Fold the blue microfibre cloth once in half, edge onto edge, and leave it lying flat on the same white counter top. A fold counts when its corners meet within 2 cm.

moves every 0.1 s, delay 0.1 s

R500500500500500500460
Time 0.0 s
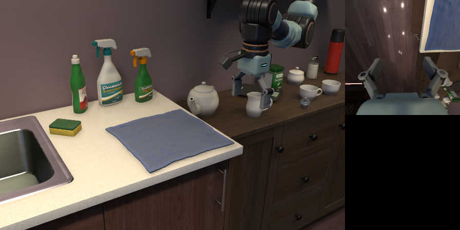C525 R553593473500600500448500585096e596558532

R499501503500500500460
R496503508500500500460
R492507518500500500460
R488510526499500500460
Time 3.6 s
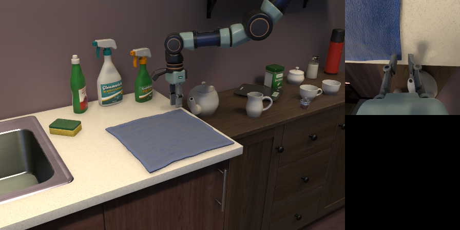C525 R506640579504600494446507584028e577563581

R501514499
R499507500
hold
hold
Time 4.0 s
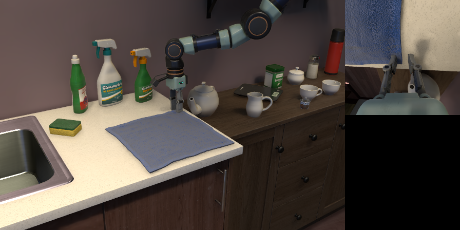C525 R506643579504600494445507583028e576562581

hold
R502504499500500500494
R502503497500500500488
R503503496
R503504497500500500487
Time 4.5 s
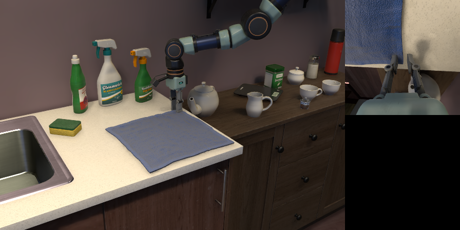C525 R506643577504600494445507583016e577562580

R503504498
R503504498501500500494
R504505497500500500495
R505505497
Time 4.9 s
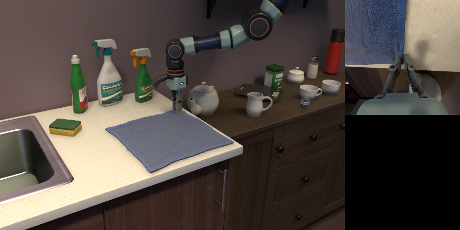C525 R506643577504600494445507583004e577563580

hold
hold
hold
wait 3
R506500496501500500500
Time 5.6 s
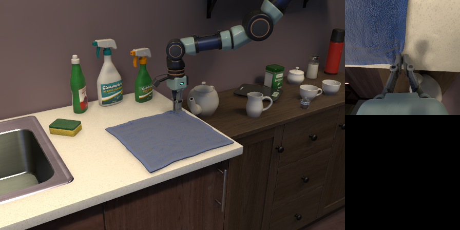C525 R506643576503600494445507583004e578563580

R508493493503500501500
R509483489505500503500
R509473486507500504500
R513467481508500505500
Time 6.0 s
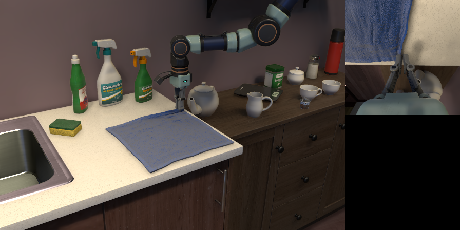C525 R510636572499600501445499583003e586569576

R515465477509500506500
R518468472510500506500
R521473467510500506500
R523478464510501506500
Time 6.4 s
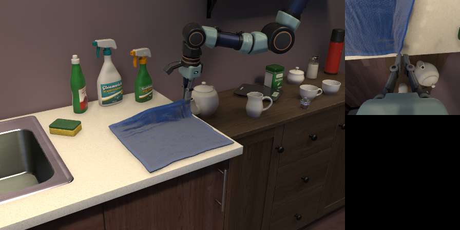C525 R516623562491599513445484582003e595573572

R523483464509501505500
R524488461509500505500
R526494460509500505500
R525499461508500505500
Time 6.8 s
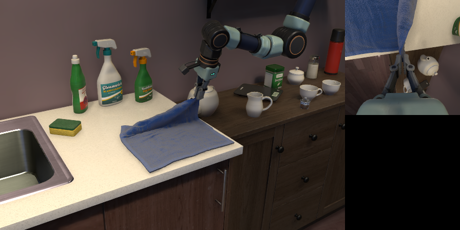C525 R526617545482595527448468579003e603575566

R525502461507500505500
R524506462505500503500
R522510465504500502500
R520513467504500503500
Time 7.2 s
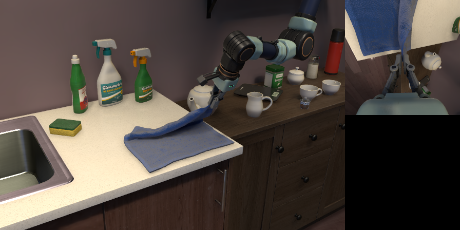C525 R538619527476590537451455575003e608575557

R520514468504500503500
R517518473
R513521479501499500500
R510522484
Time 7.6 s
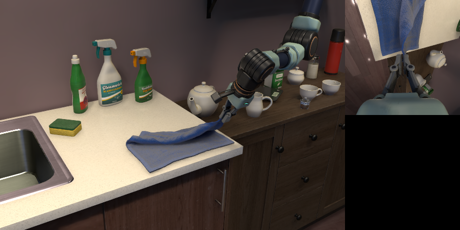C525 R545626516473587541452451573003e609574552

R509523486500500500500
R506521491
R503519495
R502517497
